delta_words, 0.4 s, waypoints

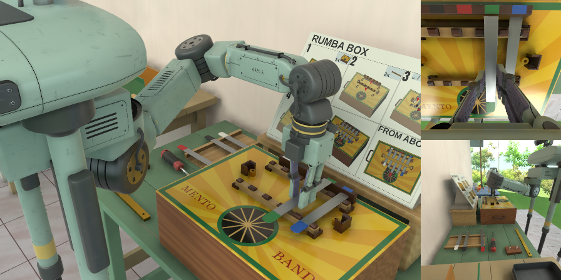R 183 529 700, 0 100 0, 66 0 -75, 21. Base. Camera 737, 0 50 87, 100 0 0

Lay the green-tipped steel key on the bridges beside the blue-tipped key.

R right 4 down 16 away 2 tipaway 0 close 21 B500500500
